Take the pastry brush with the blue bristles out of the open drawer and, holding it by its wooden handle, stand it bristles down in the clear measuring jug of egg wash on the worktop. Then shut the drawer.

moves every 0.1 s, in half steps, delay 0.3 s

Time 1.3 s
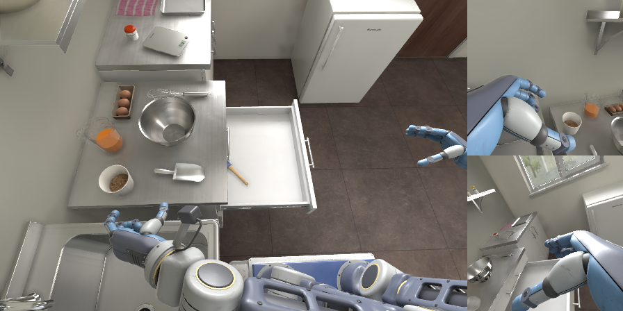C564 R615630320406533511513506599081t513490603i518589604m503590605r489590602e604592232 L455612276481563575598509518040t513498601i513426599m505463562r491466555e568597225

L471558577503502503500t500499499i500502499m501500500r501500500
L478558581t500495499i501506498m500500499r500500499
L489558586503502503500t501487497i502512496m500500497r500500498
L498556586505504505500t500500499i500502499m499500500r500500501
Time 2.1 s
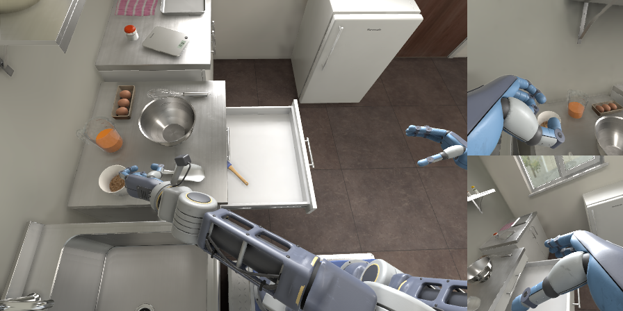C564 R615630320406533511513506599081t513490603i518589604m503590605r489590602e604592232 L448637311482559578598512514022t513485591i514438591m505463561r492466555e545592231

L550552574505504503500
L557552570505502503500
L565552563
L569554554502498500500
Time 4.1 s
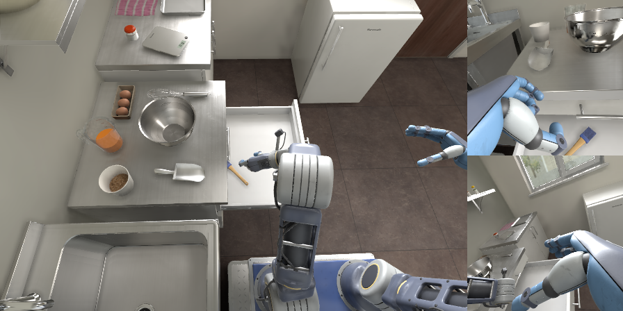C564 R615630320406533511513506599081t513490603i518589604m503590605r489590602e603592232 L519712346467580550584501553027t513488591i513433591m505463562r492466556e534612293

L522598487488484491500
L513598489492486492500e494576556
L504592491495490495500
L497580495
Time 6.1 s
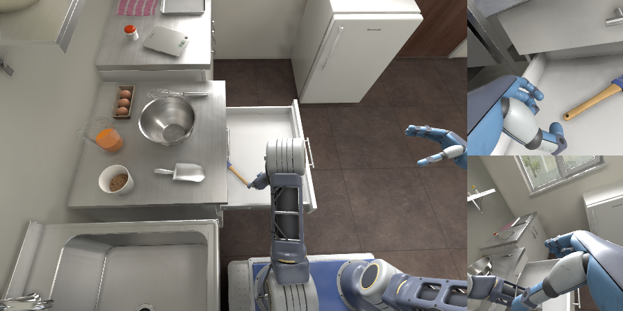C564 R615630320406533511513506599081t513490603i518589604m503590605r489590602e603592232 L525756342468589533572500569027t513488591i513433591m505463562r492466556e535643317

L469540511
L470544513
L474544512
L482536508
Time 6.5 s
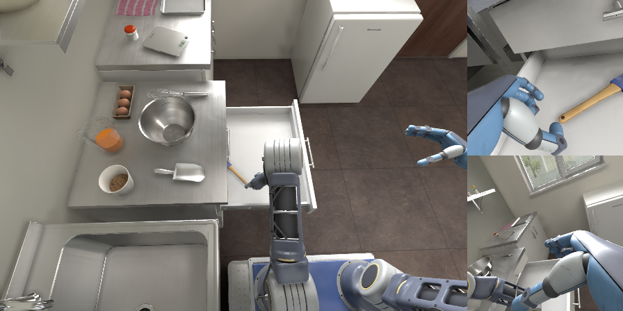C564 R615630320406533511513506599081t513490603i518589604m503590605r489590602e603592232 L521761344468589533572500569027t513488591i513433591m505463562r492466556e533649319

L490526506
L495512503
hold
hold
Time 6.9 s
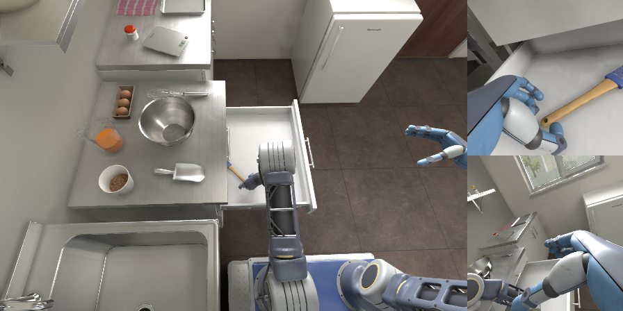C564 R615630320406533511513506599081t513490603i518589604m503590605r489590602e603592232 L516770346468589533572500569027t513488591i513433591m505463562r492466556e532656322

hold
L500504500499502498500
L502508500
L502510500
L500510500
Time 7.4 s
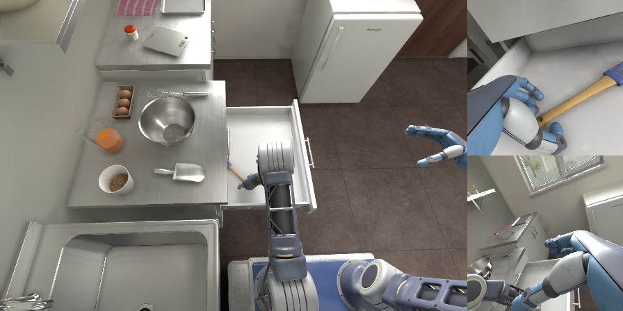C564 R615630320406533511513506599081t513490603i518589604m503590605r489590602e603592232 L516772346469589533573500569027t513488591i513433591m505463562r492466556e531657322

L498508500
L500508498
L500512498
L500498500
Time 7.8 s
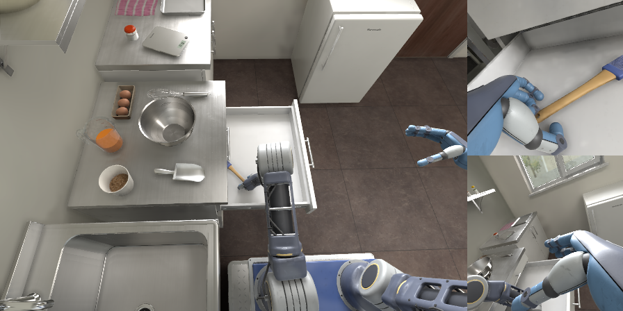C564 R615630320406533511513506599081t513490603i518589604m503590605r489590602e603592232 L516774347470589533573500568027t513488591i513433591m505463562r492466556e531659323

hold
Lt499500500
hold
hold
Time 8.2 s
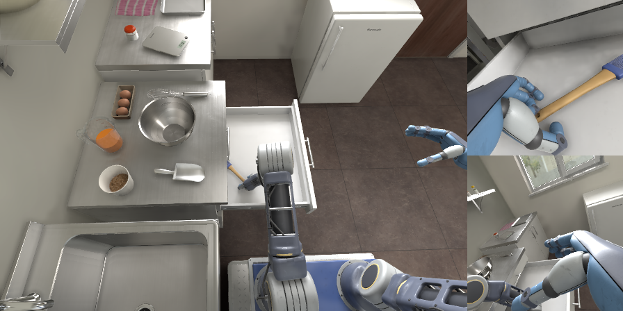C564 R615630320406533511513506599081t513490603i518589604m503590605r489590602e603592232 L516774347470590533573500568028t514488591i513433591m505463562r492466556e531659323

hold
Lt500495500i500505501
L499500498
hold
L500502500i500505500
Lt500499500i500505500
Lt500499500i500505500
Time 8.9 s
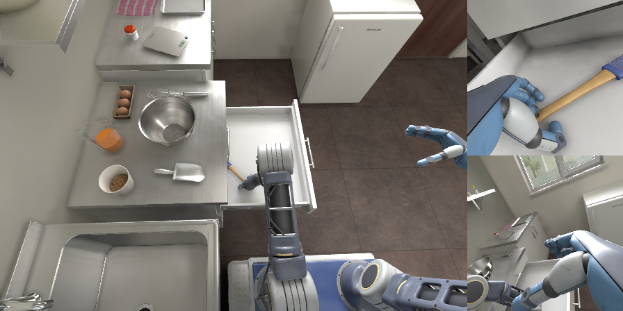C564 R615630320406533511513506599081t513490603i518589604m503590605r489590602e603592232 L516774346470590533573500568022t513484591i513437592m505463562r492466556e531659323

Lt500498500i500505500
Lt500496500i500505500
Li500505500
L498502500t500496500i500505500
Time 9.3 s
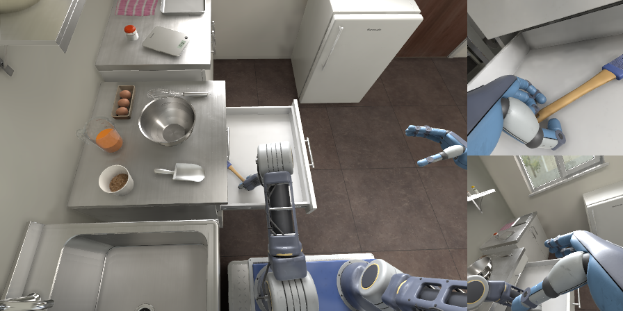C564 R615630320406533511513506599081t513490603i518589604m503590605r489590602e603592232 L516774347470590533573500568017t514483590i514443591m505463562r492466556e531659323

Lt500496500i500505500
Lt500496500i500505500
Lt500496500i500505500
Lt500496500i501505500
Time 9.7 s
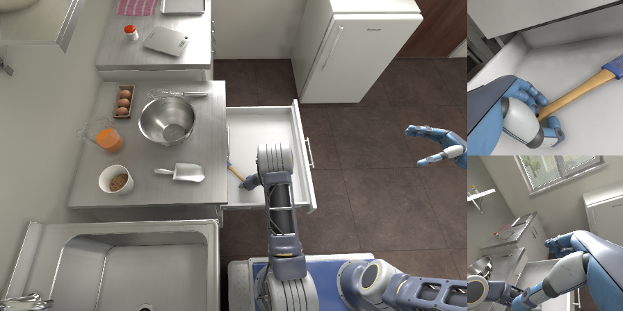C564 R615630320406533511513506599081t513490603i518589604m503590605r489590602e603592232 L516774347470590533573500568011t514479590i515448591m505463562r492466556e531659323

Lt499500500i500501500
L500502500t500499499i501502499r500500499
Lt500496498i501504497m500500497r500500497
Lt500494498i501505497
hold
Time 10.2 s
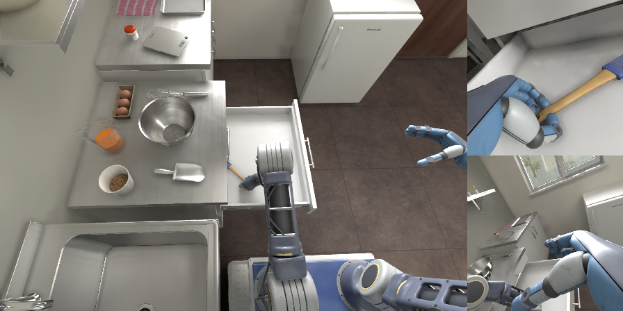C564 R615630320406533511513506599081t513490603i518589604m503590605r489590602e603592232 L515774347470590533573500568006t515476590i516452591m505463562r492466555e531659323

Li501506497m500500497r500500498
Lr500500498
hold
Lm500500497r500500498
L498502500
hold
Lm500500498r500500498
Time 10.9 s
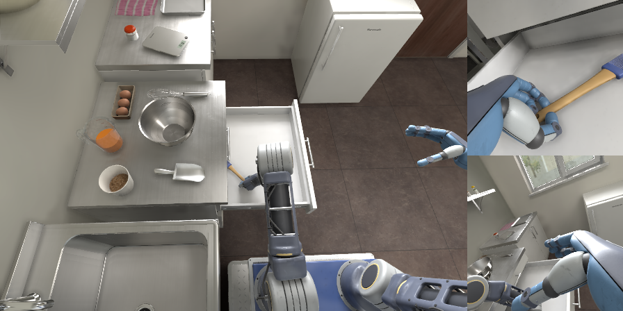C564 R615630320406533511513506599081t513490603i518589604m503590605r489590602e603592232 L516774347470590533573500568004t515474590i516451591m505463556r492466550e531659323

hold
L500496498
L504486499498500500500t500497499i500505498m500499499r500499499
L508474502495500497500t500498500i500504499
L514458503492500492500t500499500i500503499m500500501r500499500
L521444505490500489500m500500503r500500501
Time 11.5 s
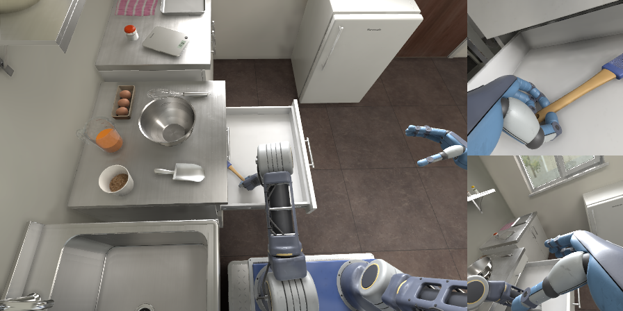C564 R615630320406533511513506599081t513490603i518589604m503590605r489590602e603592232 L516773347470590532573500568004t515474590i516451591m505463553r492466548e531658323

L525434506485500486500t500499499r500500502
L528428511481500483500m500500502
L529426515480500481500
L530428520479500478500
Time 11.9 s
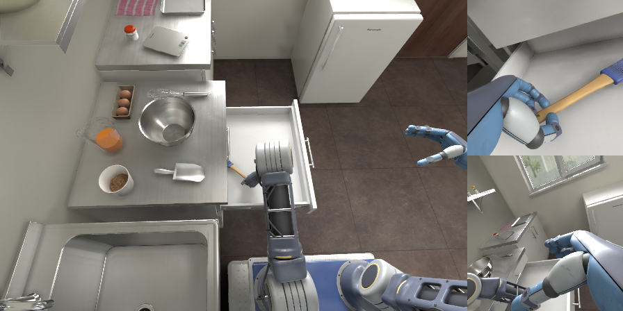C564 R615630320406533511513506599081t513490603i518589604m503590605r489590602e603592232 L521762348477594524573500568005t515475591i515451592m505463555r492465549e528649319

L527434523479500478500
L522438526479500478500
L520444528478500480500
L518450529478500480500
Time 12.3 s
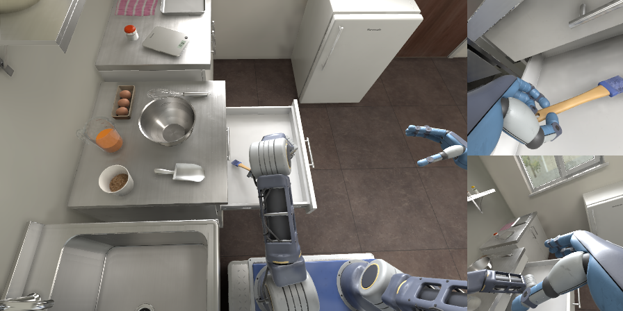C564 R615630320406533511513506599081t513490603i518589604m503590605r489590602e603592232 L527748351491599510573500568005t515475591i515452592m505463556r492465550e523642315

L517458531478500480500
L515462532480500481500
L512470528483500484500
L509478523487500486500
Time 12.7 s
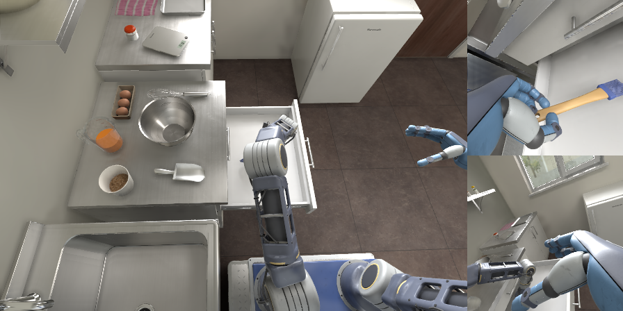C564 R615630320406533511513506599081t513490603i518589604m503590605r489590602e603592232 L532736358508599491573500569005t515475591i515452592m505463556r492465550e521645316

L506486518488500489500
L503490513492500492500
hold
L500496500
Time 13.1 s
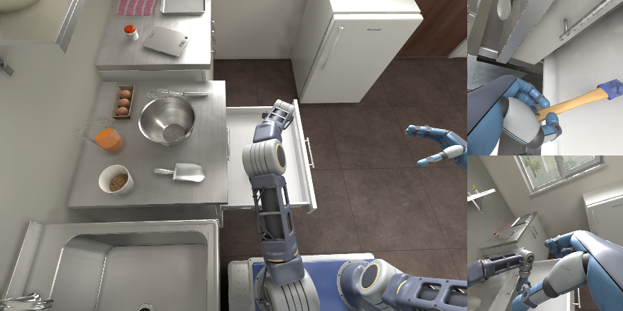C564 R615630320406533511513506599081t513490603i518589604m503590605r489590602e603592232 L534731363518596481573500569005t515475591i515452592m505463556r492465550e522651319

hold
hold
L496486493500504500500
L493472488498508500500
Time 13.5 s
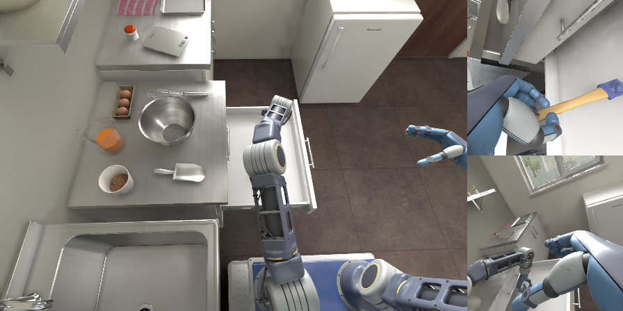C564 R615630320406533511513506599081t513490603i518589604m503590605r489590602e603592232 L535730364521595478573500569005t515475591i515452592m505463556r492465550e523652320

L488460481499512496500
L482450473498516493500
L473436467498520493500
L468426461496524491500
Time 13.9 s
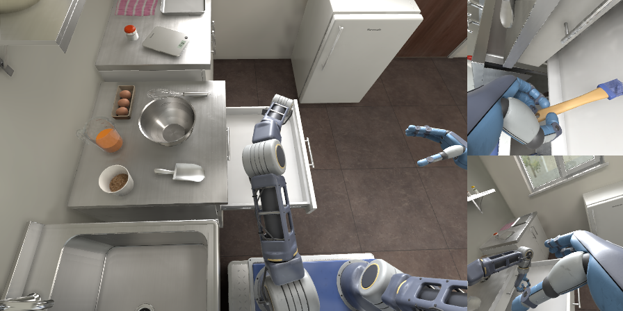C564 R615630320406533511513506599081t513490603i518589604m503590605r489590602e603592232 L533725361521595476577499564005t515475591i515452592m505463556r492465550e521647317

L462418460496528491500
L457414459496530491500
L452414460498530491500
L447416462498532491500
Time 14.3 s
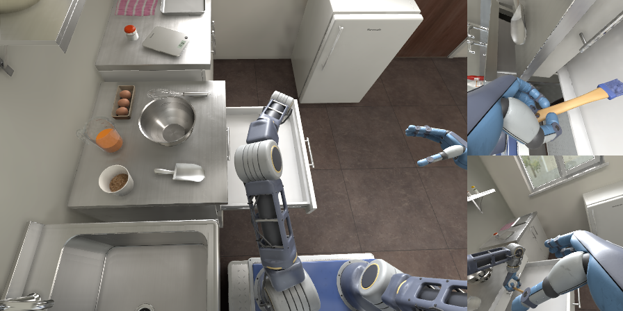C564 R615630320406533511513506599081t513490603i518589604m503590605r489590602e603592232 L526710353522593470587495550005t515475591i515452592m505463556r492465550e515633308

L445416466498532491500
L442416467499532494500
L440418469501532496500
L437422472502532499500
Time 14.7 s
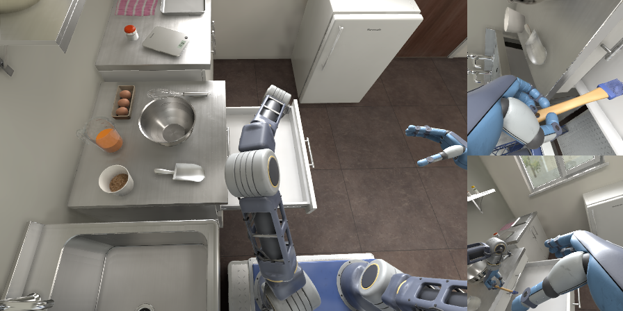C564 R615630320406533511513506599081t513490603i518589604m503590605r489590602e603592232 L515691345520591463596490527005t515475591i515452592m505463556r492465550e510619293

L433424478502532500500
L431426481503532503500
L426428484505532505500e496470439
L423430485506532508500
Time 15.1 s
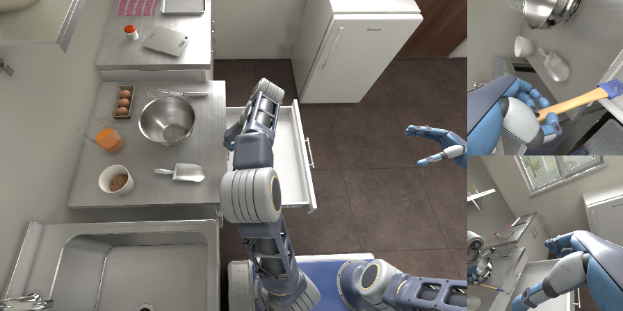C564 R615630320406533511513506599081t513490603i518589604m503590605r489590602e603592232 L500674339512591460599488503005t515475591i515452592m505463556r492465550e508608278

L420436491506532510500
L417440494505532514500
L414444498506530516500
L413448501508530518500
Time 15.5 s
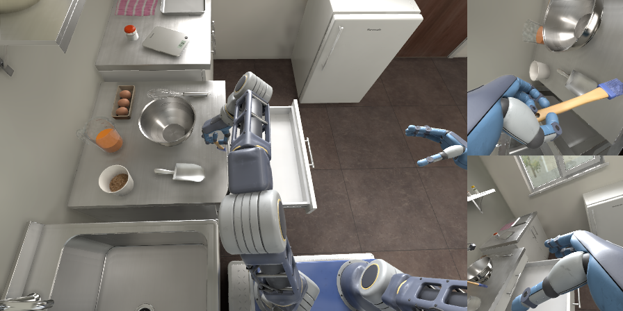C564 R615630320406533511513506599081t513490603i518589604m503590605r489590602e603592232 L480657337496593463597495475005t515475591i515452592m505463556r492465550e508602265

L412454507507528522500
L413460510505526522500
L413468512504526524500
L412472515504526526500
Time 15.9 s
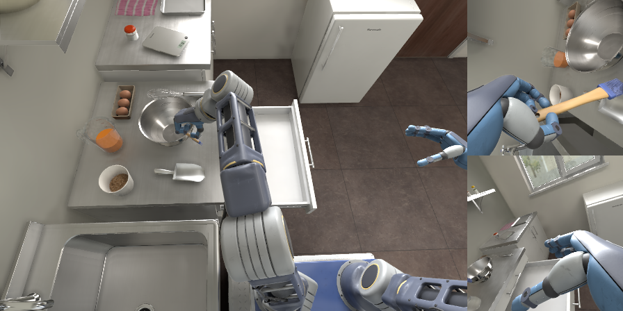C564 R615630320406533511513506599081t513490603i518589604m503590605r489590602e603592232 L463648338477593470590508457005t515475591i515452592m505463556r492465550e509600258

L411478519502526525500
L410482521502524525500e461516499
L408486523502524525500
L407492525500524527500
